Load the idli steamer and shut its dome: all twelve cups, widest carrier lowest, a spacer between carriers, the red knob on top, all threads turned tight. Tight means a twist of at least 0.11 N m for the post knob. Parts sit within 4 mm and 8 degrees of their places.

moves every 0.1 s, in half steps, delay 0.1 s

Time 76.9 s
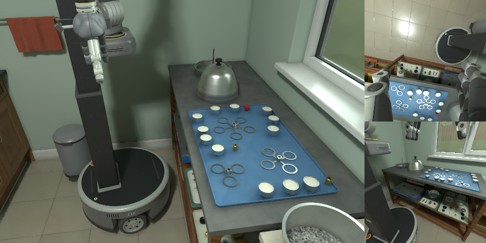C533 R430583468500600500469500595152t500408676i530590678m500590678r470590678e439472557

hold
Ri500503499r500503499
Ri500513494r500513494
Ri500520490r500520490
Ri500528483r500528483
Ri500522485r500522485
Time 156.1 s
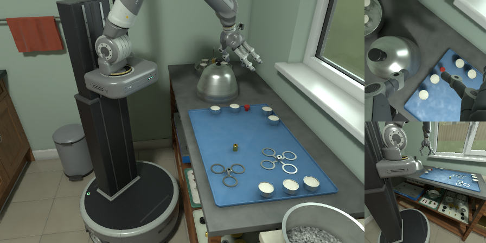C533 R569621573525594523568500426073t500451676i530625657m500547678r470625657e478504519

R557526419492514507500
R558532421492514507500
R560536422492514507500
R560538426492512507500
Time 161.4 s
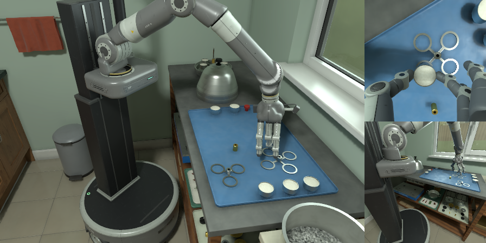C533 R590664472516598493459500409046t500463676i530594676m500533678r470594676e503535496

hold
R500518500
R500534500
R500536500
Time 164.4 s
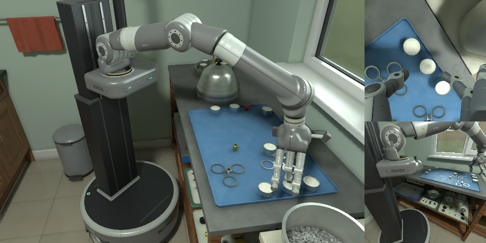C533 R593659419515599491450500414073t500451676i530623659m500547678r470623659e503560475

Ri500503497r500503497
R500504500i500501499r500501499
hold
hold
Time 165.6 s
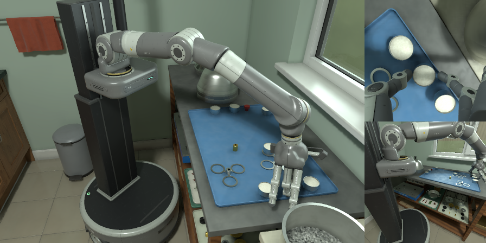C533 R593673418515598491450500414054t500460676i530625657m500537678r470625657e505570474

Rt500505500m500495500
Rt500505500m500495500
Rt500501500m500499500
Rt500503499i500498501m500494498r500498501
Rt500507498i500495505m500488497r500495505
Rt500510498i500493506m500485496r500493506
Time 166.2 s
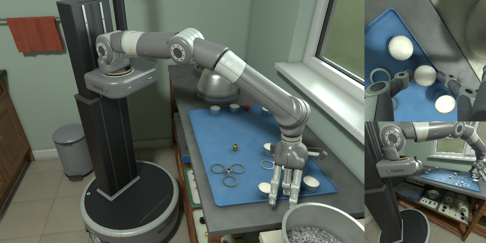C533 R593673418515598491450500414047t500463676i530622660m500533678r470622660e505570474

R500496500i500492506r500492506
R500486500t500510498i500492506m500485497r500492506
R500472504i500492506r500492506
R505458524i500492505r500492505
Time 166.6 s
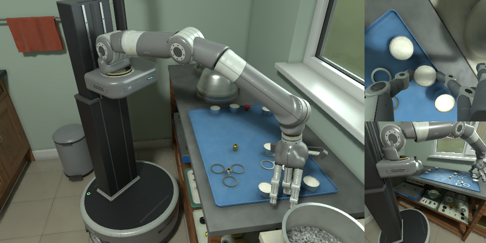C533 R593669419515598491450500414046t500464676i530612667m500533678r470612667e505567474

R511448545i500492505m500485496r500492505
R521444562i500492505r500492505
R529450570i500492505r500492505
R533472575i500492504r500492504e512474532
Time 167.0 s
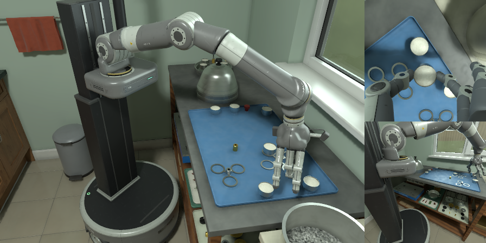C533 R598659431515598491450500414046t500464676i530603673m500533678r470603672e506556481

R531496576
R524518564
R516528547i500496501r500496501
R507528525502500499500
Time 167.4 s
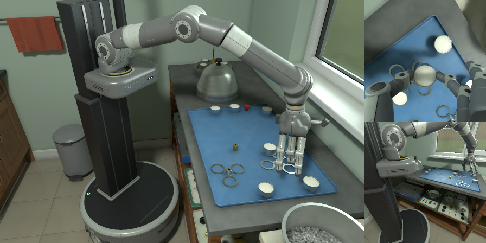C533 R603661445515598490450499414046t500464676i530597675m500533678r470597675e509555487

R502522510
hold
R498504501
R500500500
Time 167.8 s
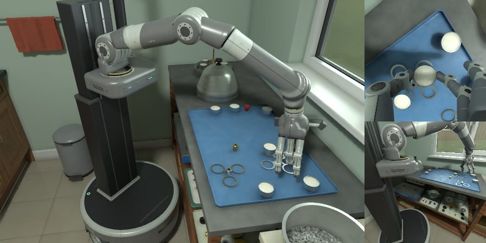C533 R603664446515598491450500414046t500464676i530594676m500533678r470594676e509556487

hold
R500502500
R500516500
R502532499
R502536499
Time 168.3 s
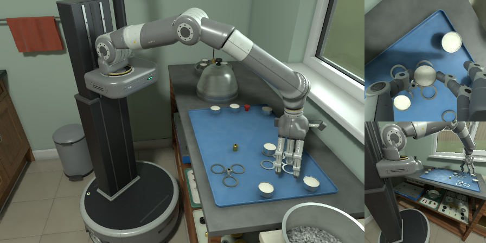C533 R603667446515598491450500414046t500464676i530594676m500533678r470594676e510558487

R502526499
R500514500
R498508501
hold
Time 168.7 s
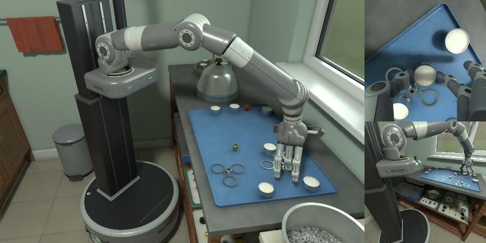C533 R604672446515598491450500414046t500464676i530594676m500533678r470594676e511561486

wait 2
R500500500t500507498m500489497
Rt500502499m500496499
Rt500499500m500501500
R500494500t500498500m500502500
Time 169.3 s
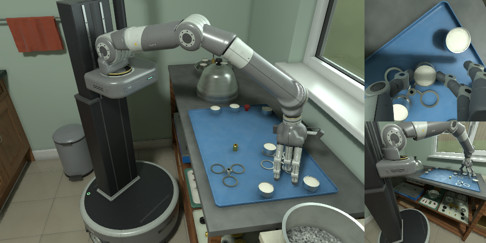C533 R603673446515598491450500414048t500463676i530594676m500534678r470594676e511561486

R500486500t500497500m500503500
R499474498t500496500m500504500
R500458494t500488500i500514493m500512500r500513493
R503444486499500496500t500490500i500517491r500517491
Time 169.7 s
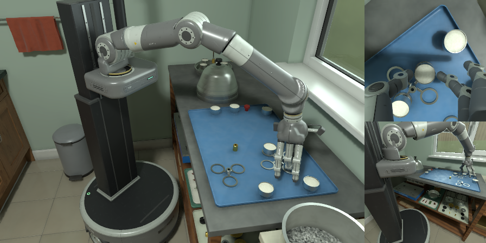C533 R604667446515598491450500414058t500458676i530597675m500540678r470597675e510558487

R511442466495500493500i500521488r500522488
R517444444494500489500i500514490r500514491
R524464429492500486500i500512491r500512491
R528484426492500486500i500509493r500505496
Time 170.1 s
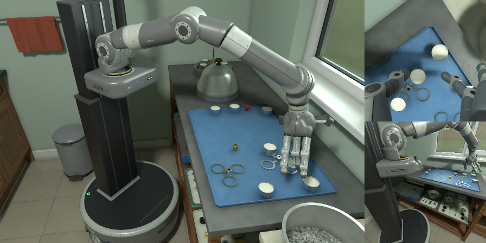C533 R608656434523596487450500414073t500451676i530618662m500547678r470617664e508556484

R524508433493500488500i500506496r500508493
R521522449495500491500i500503498r500505496
R511526468496500495500r500503497
R505520485
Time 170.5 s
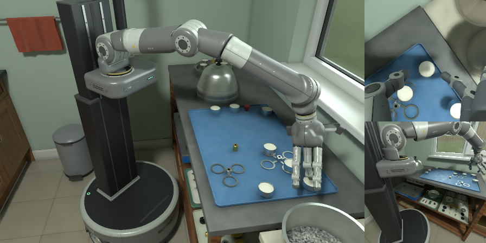C533 R612659423529594484450500413073t500451676i530624657m500547678r470624658e509566480

R502510495r500502498
hold
hold
hold
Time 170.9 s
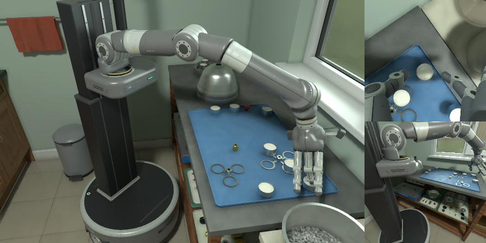C533 R612660422529594483450500413073t500451676i530625657m500547678r470623659e509568480

R499522498t500504500m500496500r500502498
R499544496t500505500m500495500
R501550497m500495500
R501540497t500505500m500495500
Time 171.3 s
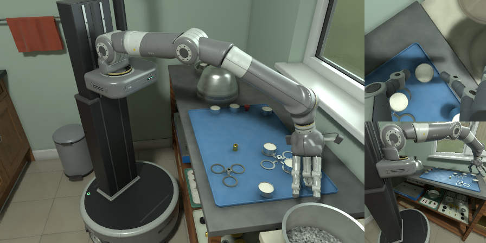C533 R612669422529594483450500413065t500455676i530625657m500543678r470622660e510573479

R500530500499500498500t500505500m500495500
R498524501t500505500m500495500
Rt500505500m500495500
R500504500t500505500m500495500
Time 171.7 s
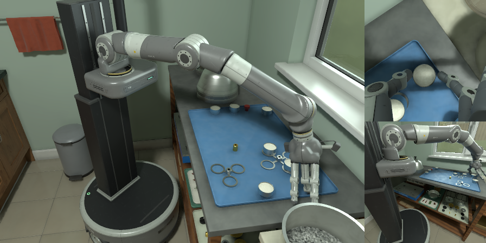C533 R612673422530594483450500413055t500459676i530625657m500538678r470622660e510576479

Rt500505500m500495500
R500500500t500505500m500495500
Rt500501500m500499500
Rt500503499i500499501m500494498r500502498
Rt500507499i500495504m500488497r500498501
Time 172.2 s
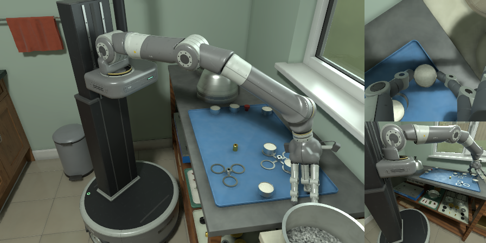C533 R612673422530594483450500413049t500463676i530625657m500535679r470622660e510576479

Rt500510498i500492507m500484496r500494505
R500496500i500493506r500493506
R498486501t500510497i500492506m500485496r500494504
R497470503500498500500i500491506r500495504
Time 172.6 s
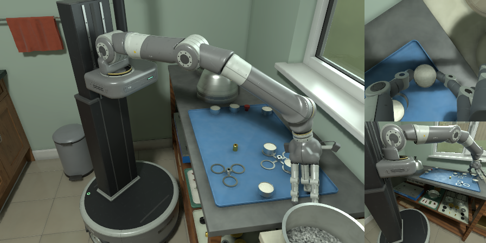C533 R612672422530594483450500413046t500463676i530618663m500533678r470614666e510575479

R486452514500488500500t500510498i500493505r500495503
R475440529500478500500i500492505r500494504e467406487
R464444541500472500500i500492505
R456456549500468500500r500495503
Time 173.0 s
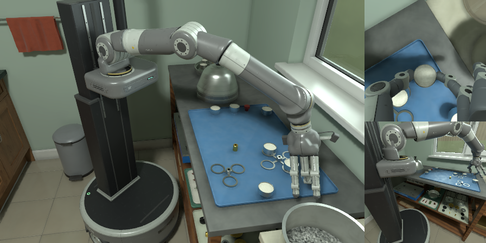C533 R607661427532594487463500407046t500464676i530606671m500533678r470606671e504557477

R454468549501466502500i500495503r500498501
R454476547503466501500
R451486546503466501500i500497501r500498501
R449496547501466502500
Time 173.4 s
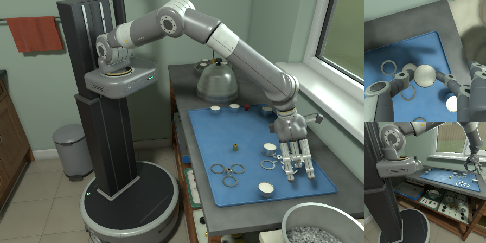C533 R598656437534594494485500401046t500464676i530601674m500533678r470604673e493542474

R448508549501466502500i500498501r500497501
R448518549503466501500i500496502
R456528542503470501500r500497501
R466532534503478501500r500496502
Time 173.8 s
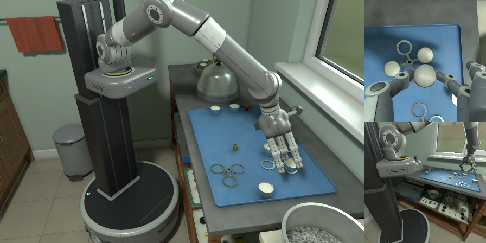C533 R586659449534594504513499401046t500464676i530597676m500533678r470600674e486537471

R482532522500486500500
R492526507500492500500i500499500r500496502
R498514501503496501500
hold
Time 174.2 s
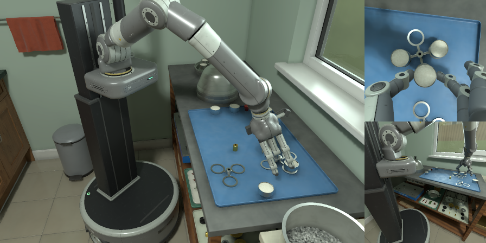C533 R583664452534594507520500402046t500464676i530595676m500533678r470596676e485539468

R500498500500500500500
R500498500
R500502500
R500520500
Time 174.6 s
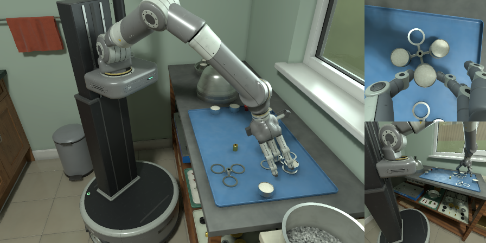C533 R584664452534594507521500402046t500464676i530595676m500533678r470595676e485539468

R501534502
R501534502
R498526501e501520487
R497516499e498514488
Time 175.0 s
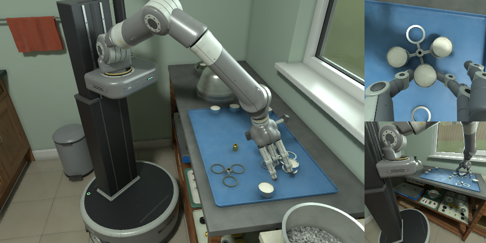C533 R584671452533594507521500402046t500464676i530595676m500533678r470595676e486544466

R499510498e501506497
hold
hold
hold
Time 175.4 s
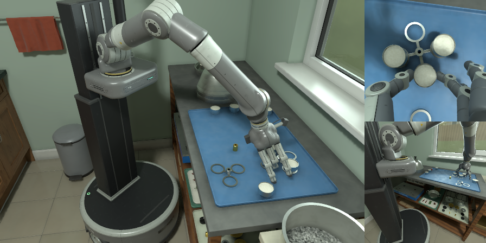C533 R584673452534594507521500402046t500464676i530595676m500533678r470595676e487544466

R500500500t500508498i500499500m500488497
Rt500503499i500499500m500496499
Rt500499500i500501500m500501500
R500494500t500498500i500501500m500502500
R500486500t500496500m500503500
R500476500t500496500m500504500
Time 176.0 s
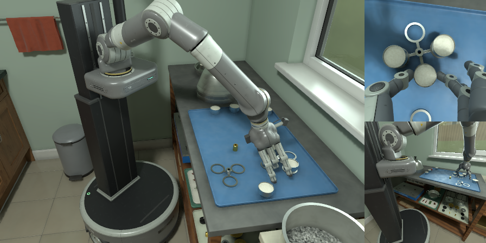C533 R584671452534594507520500402051t500461676i530595676m500536678r470595676e487544466

R499458496501498502500t500488500i500514492m500512500r500514492
R498442488500494504500t500490500i500519489r500520488
R491444459498490507500i500520488r500520487
R485460431497488510500i500516489m500503500r500515489
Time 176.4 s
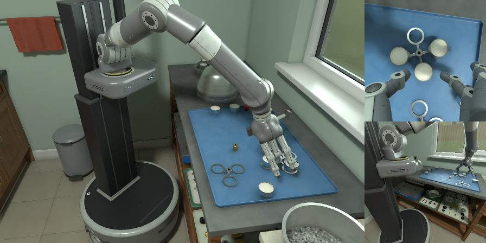C533 R582660446530595508526500403072t500451676i530615665m500547678r470614665e484539467

R478470414496486512500i500511492r500511492
R473476412497484514500i500507494
R470486415497484514500r500504497
R468496416496486512500i500503497
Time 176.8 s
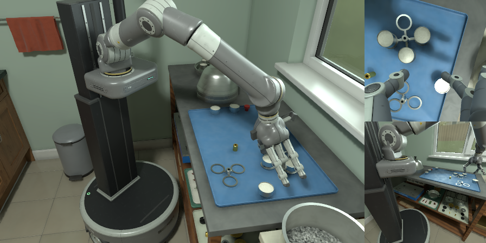C533 R576655427519598508537500407073t500451676i530622659m500547678r470624658e483545463

R471508423497490508500r500501499
R477516438498494505500
R486522463
R496522484498500501500
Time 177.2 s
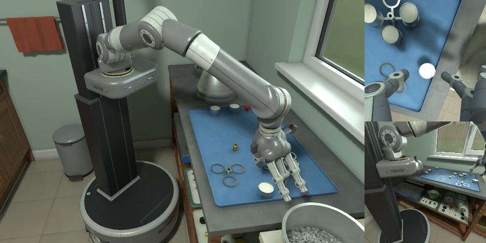C533 R572659415516598508541501409073t500451676i530622659m500547678r470623658e484552459

R499514496
Rr500502498
hold
hold
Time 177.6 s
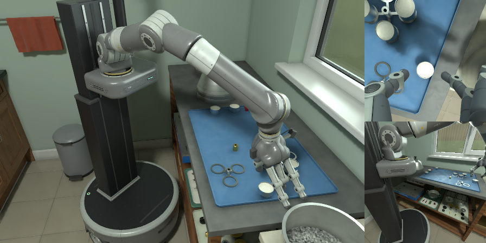C533 R572660415516598507540500409073t500451676i530622659m500547678r470623659e484553459

R501520497t500504500i500503498m500496500r500502498
R500542496t500505500m500495500
R499550498t500505500m500495500e502532489
R500542500t500505500m500495500
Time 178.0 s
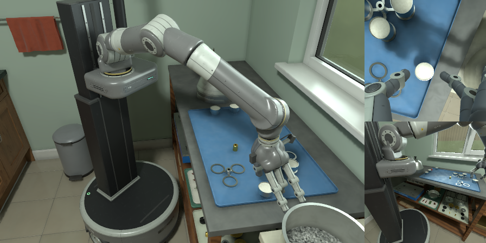C533 R572669415516598507541500409065t500455676i530624657m500543678r470622659e485558458

R499532498t500505500m500495500
R500522500t500505500m500495500
R500512500t500505500m500495500
Rt500505500m500495500
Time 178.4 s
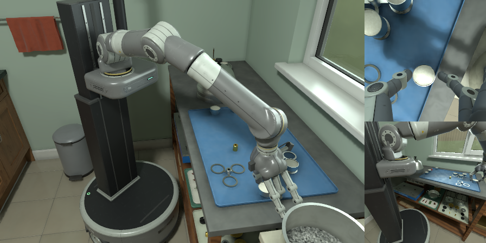C533 R572673414516598507540500409055t500459676i530625657m500538678r470622659e486561457

Rt500505500m500495500
Rt500505500m500495500
Rt500501500m500499500
Rt500503499i500498502m500494498r500501499
Rt500507499i500493506m500488497r500498502
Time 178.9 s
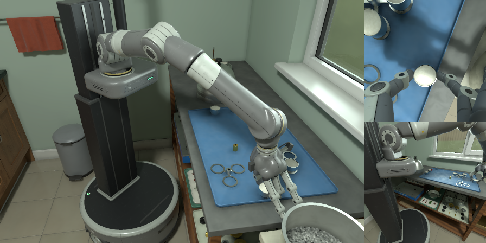C533 R572673414516598507540500409048t500463676i530624658m500534678r470622660e486561457

Rt500510498i500493506m500484496r500494505
R501496502i500492506r500491507
R503484503t500511497i500492506m500485496r500491506
R508470510i500492506r500494504
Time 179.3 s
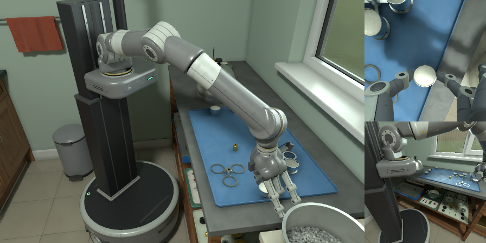C533 R572671415516598507540500409046t500463676i530615665m500533678r470611668e486561457

R522454530t500510498i500492505r500498501
R538442550i500492505
R551442566500496500500i500492505r500503498
R558450574500494500500i500492505
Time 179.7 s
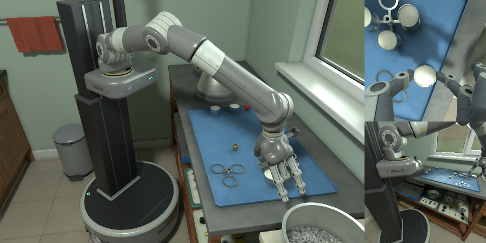C533 R580660425516598507541500409046t500463676i530605671m500533678r470604673e489553463

R562462579500492500500i500492504
R565474582500488500500
R566488584500486500500e539512535
R564500585500484500500i500496501e541520534
